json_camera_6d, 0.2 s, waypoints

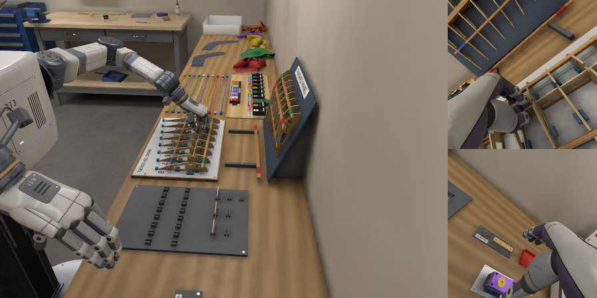R -221 145 481, -1 85 53, 100 4 -6, 96, tips 15 -12 123, 21 106 124, 4 106 125, -13 107 122, -28 104 102. L -96 -67 1249, 5 85 52, -100 0 10, 0, tips 14 -40 124, 23 -53 125, 6 -53 125, -10 -42 56, -22 -42 51. Base. Camera 646, 1 -84 -54
{"right": {"position": [-0.221, 0.145, 0.481], "rotation": [0.073, -0.530, 0.845, 0.997, 0.043, -0.059], "gripper": 0.096, "thumb": [0.015, -0.012, 0.123], "index": [0.021, 0.106, 0.124], "middle": [0.004, 0.106, 0.125], "ring": [-0.013, 0.107, 0.122], "little": [-0.028, 0.104, 0.102]}, "left": {"position": [-0.096, -0.067, 1.249], "rotation": [-0.085, 0.526, -0.846, -0.995, -0.003, 0.097], "gripper": 0.000, "thumb": [0.014, -0.040, 0.124], "index": [0.023, -0.053, 0.125], "middle": [0.006, -0.053, 0.125], "ring": [-0.010, -0.042, 0.056], "little": [-0.022, -0.042, 0.051]}, "base": [0.000, 0.000, 0.000]}

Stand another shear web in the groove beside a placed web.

{"right": {"position": [-0.221, 0.145, 0.481], "rotation": [0.073, -0.530, 0.845, 0.997, 0.044, -0.059], "gripper": 0.096, "thumb": [0.015, -0.012, 0.123], "index": [0.021, 0.106, 0.124], "middle": [0.004, 0.106, 0.125], "ring": [-0.013, 0.107, 0.122], "little": [-0.028, 0.104, 0.102]}, "left": {"position": [-0.096, -0.067, 1.250], "rotation": [-0.085, 0.526, -0.846, -0.995, -0.004, 0.097], "gripper": 0.001, "thumb": [0.014, -0.039, 0.124], "index": [0.023, -0.054, 0.125], "middle": [0.006, -0.054, 0.125], "ring": [-0.011, -0.043, 0.056], "little": [-0.021, -0.041, 0.052]}, "base": [0.000, 0.000, 0.000]}
